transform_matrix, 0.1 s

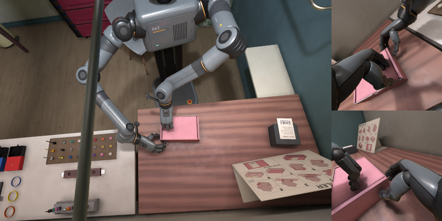R 570 -180 849, -23 67 -71, 92 38 5, 39, tips 17 18 123, 26 71 124, 6 76 124, -15 76 121. L 474 -129 893, -12 3 -99, -98 17 13, 36, tips 17 -23 123, 26 -75 124, 6 -75 125, -15 -76 121. Base. Camera 782 -101 1858, -35 -1 -94, 22 97 -10
right matrix: -0.305 0.923 -0.233 0.570 0.641 0.380 0.667 -0.180 0.704 0.054 -0.708 0.849; gripper: 0.039; thumb: 0.017 0.018 0.123; index: 0.026 0.071 0.124; middle: 0.006 0.076 0.124; ring: -0.015 0.076 0.121
left matrix: -0.176 -0.977 -0.121 0.474 -0.984 0.173 0.034 -0.129 -0.013 0.125 -0.992 0.893; gripper: 0.036; thumb: 0.017 -0.023 0.123; index: 0.026 -0.075 0.124; middle: 0.006 -0.075 0.125; ring: -0.015 -0.076 0.121
base: 0.000 0.000 0.000

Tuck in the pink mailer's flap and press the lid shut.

right matrix: -0.306 0.923 -0.232 0.570 0.641 0.380 0.667 -0.180 0.704 0.055 -0.708 0.849; gripper: 0.040; index: 0.026 0.075 0.124; middle: 0.006 0.075 0.124
left matrix: -0.176 -0.974 -0.140 0.472 -0.984 0.173 0.032 -0.129 -0.007 0.144 -0.990 0.885; gripper: 0.040; thumb: 0.017 -0.018 0.123; middle: 0.006 -0.076 0.125; ring: -0.016 -0.076 0.121
